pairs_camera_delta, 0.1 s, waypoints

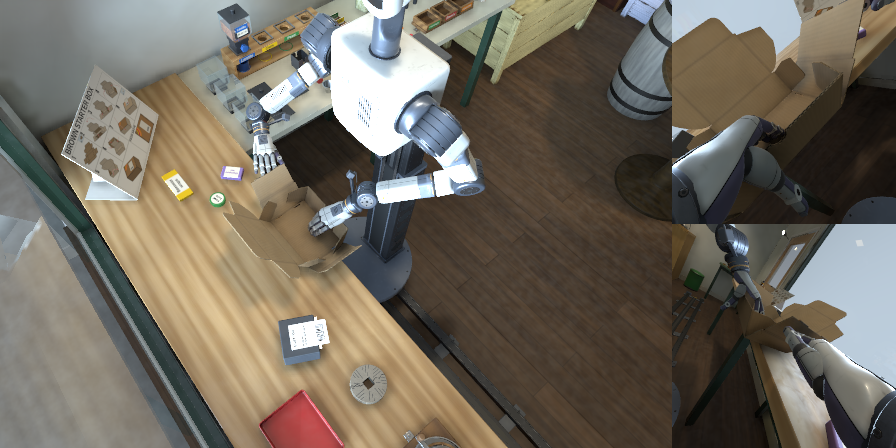R -239 -202 1754, 12 86 49, 15 47 -87, 27, tips 55 104 75, 26 141 100, 4 152 104, -18 145 97, -41 124 83. L -38 -2 1667, -20 44 87, 93 -19 31, 96, tips 15 13 121, 21 -102 125, 4 -104 125, -12 -104 122, -28 -101 104. Base. Camera 2244, 2 -51 -86

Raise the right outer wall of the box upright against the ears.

R: position x=-19 y=-8 z=-15 rotation rx=+0.3 ry=+5.8 rz=-1.8 grip=+1 thumb thumb_x=+0 thumb_y=-1 thumb_z=+1 index index_x=+0 index_y=+3 index_z=-4 middle middle_x=+0 middle_y=+2 middle_z=-3 ring ring_x=+0 ring_y=+0 ring_z=-1 little little_x=+1 little_y=-1 little_z=+1 | L: position x=+4 y=+7 z=+12 rotation rx=+1.4 ry=+2.9 rz=-1.7 grip=-10 thumb thumb_x=+0 thumb_y=+0 thumb_z=+0 index index_x=+0 index_y=-1 index_z=+0 middle middle_x=-1 middle_y=+11 middle_z=+3 ring ring_x=+0 ring_y=+0 ring_z=+0 little little_x=+0 little_y=+0 little_z=+0 | base forward=+0 left=+0 turn_left=+0.0
